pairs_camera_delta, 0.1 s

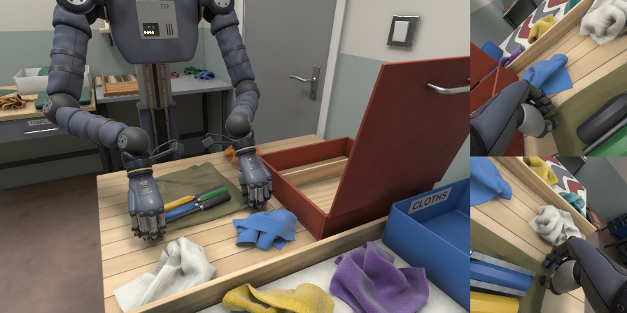R -192 179 711, -2 88 48, 40 44 -80, 15, tips 15 30 124, 21 60 126, 4 60 126, -13 61 122, -28 62 109. L 40 131 809, -2 88 47, -45 -43 79, 14, tips 15 -31 124, 21 -59 126, 4 -60 125, -12 -61 122, -28 -63 109. Base. Camera 1304, 1 -89 -46

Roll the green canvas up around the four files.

R: position x=+1 y=+2 z=-3 rotation rx=+0.0 ry=-0.2 rz=-0.1 grip=-9 thumb thumb_x=+0 thumb_y=+5 thumb_z=+0 index index_x=+0 index_y=-6 index_z=+0 middle middle_x=+0 middle_y=-6 middle_z=+0 ring ring_x=+0 ring_y=-5 ring_z=+0 little little_x=+0 little_y=-5 little_z=+0 | L: position x=+1 y=+2 z=-3 grip=-9 thumb thumb_x=+0 thumb_y=-5 thumb_z=+0 index index_x=+0 index_y=+7 index_z=+0 middle middle_x=+0 middle_y=+5 middle_z=+0 ring ring_x=+0 ring_y=+5 ring_z=+0 little little_x=+0 little_y=+5 little_z=+0 | base forward=+0 left=+0 turn_left=+0.0
